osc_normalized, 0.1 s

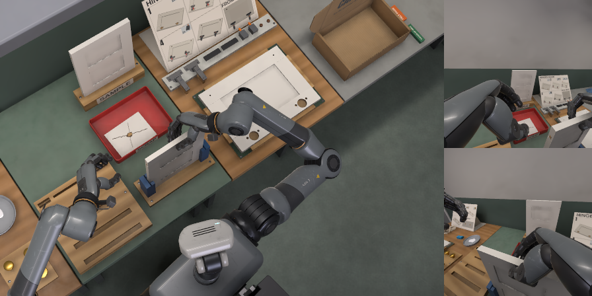R 389 -213 308, 3 63 -78, 100 -4 0, 13, tips 17 29 124, 25 59 124, 6 58 124, -13 57 121. L 435 -12 374, -3 -71 -70, -98 18 -13, 35, tips 17 -21 123, 26 -72 125, 6 -73 124, -15 -72 120. Base. Camera -44 216 1929, 19 -30 -94, -70 -71 8

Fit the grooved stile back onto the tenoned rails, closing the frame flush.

[0.000, -0.001, 0.008, 0.000, 0.000, 0.000, 0.66, 0.000, -0.010, 0.000, 0.000, 0.010, 0.001, 0.000, 0.010, 0.001, 0.000, 0.000, 0.000, 0.000, 0.000, 0.000, 0.000, 0.000, 0.000, 0.27, 0.000, 0.000, 0.000, 0.000, 0.000, 0.000, 0.000, 0.000, 0.000, 0.000, 0.000, 0.000, 0.000, 0.000, 0.000]
